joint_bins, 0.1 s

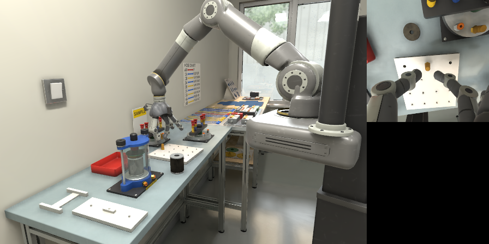R joints -2 46 4 88 -20 54 77, 673 42 935, 0 -3 -100, 14 -99 3, 25, tips 0 -25 176, 30 124 157, 0 23 178, -30 125 156. Torso joints 827. Base. Camera -173 772 1257, 67 -71 -22, -73 -69 -3

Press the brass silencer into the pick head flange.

128 130 128 128 129 126 129 42 128 128 128 128 128 128 128 128 128 128 128 128 128 128 128 128
